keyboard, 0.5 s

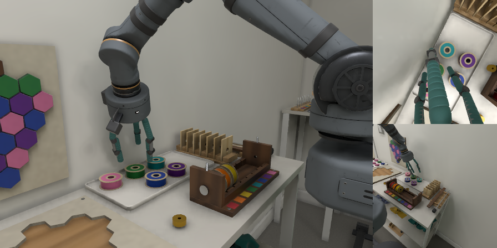R -139 242 689, -2 90 44, 86 -21 47, 76. Base. Camera 308, 0 23 97, 100 0 0

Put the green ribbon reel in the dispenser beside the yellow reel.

> f30
